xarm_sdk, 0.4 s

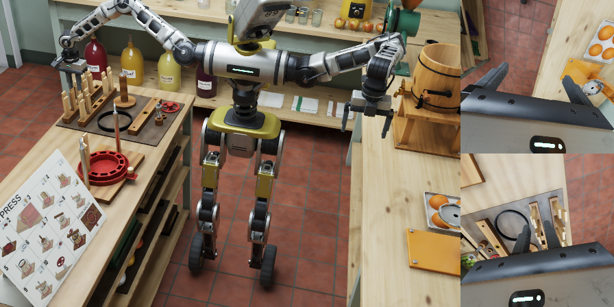R 20 -712 199, 1 0 -100, -7 -100 0, 28. L 366 424 427, 0 0 -100, 0 100 0, 110. Base. Camera 1711 254 1273, -79 -14 -60, -21 98 5
right.set_servo_cartesian([20.0, -712.3, 198.8, -179.7, -0.3, -4.1])
right.set_gripper_position(217)
left.set_servo_cartesian([366.3, 423.8, 426.6, -179.9, 0.0, 180.0])
left.set_gripper_position(850)
base.move(0.0, 0.0, 0.0)

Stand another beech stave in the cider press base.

right.set_servo_cartesian([-42.1, -765.5, 186.9, -180.0, 0.1, -3.4])
left.set_servo_cartesian([366.4, 423.6, 426.6, -180.0, 0.0, 180.0])
